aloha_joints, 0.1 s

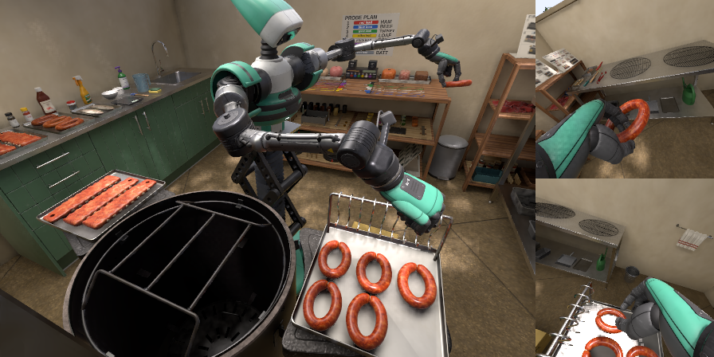R joints 85 50 -64 50 95 -67 -2, 646 -379 1182, -1 35 -94, 100 7 1, 5, tips 15 33 125, 16 61 125, 6 44 74, -10 40 66, -21 39 59. L joints 117 81 -106 87 74 -57 54, 556 515 1217, 28 -20 -94, -78 -62 -10, 19, tips 15 -30 124, 23 -64 125, 7 -63 125, -10 -42 56, -22 -42 51. Torso joints 377. Base. Camera 677 -858 1566, -53 63 -56, 79 61 -6
[2.042, 1.406, -1.849, 1.511, 1.294, -1.003, 0.950, 0.20, 0.015, -0.030, 0.124, 0.023, -0.064, 0.125, 0.007, -0.063, 0.125, -0.010, -0.042, 0.056, -0.022, -0.042, 0.051, 1.480, 0.866, -1.114, 0.879, 1.651, -1.173, -0.028, 0.05, 0.015, 0.033, 0.125, 0.016, 0.061, 0.125, 0.006, 0.044, 0.074, -0.010, 0.040, 0.066, -0.021, 0.039, 0.059, 0.377, 0.000, 0.000, 0.000]

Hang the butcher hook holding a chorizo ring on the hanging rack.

[2.044, 1.410, -1.847, 1.518, 1.290, -1.006, 0.953, 0.04, 0.017, -0.047, 0.119, 0.023, -0.055, 0.122, 0.006, -0.055, 0.122, -0.011, -0.043, 0.056, -0.021, -0.041, 0.052, 1.478, 0.872, -1.112, 0.888, 1.652, -1.172, -0.026, 0.05, 0.015, 0.033, 0.125, 0.015, 0.061, 0.126, 0.006, 0.044, 0.074, -0.010, 0.040, 0.066, -0.021, 0.039, 0.060, 0.377, 0.004, -0.004, 0.083]
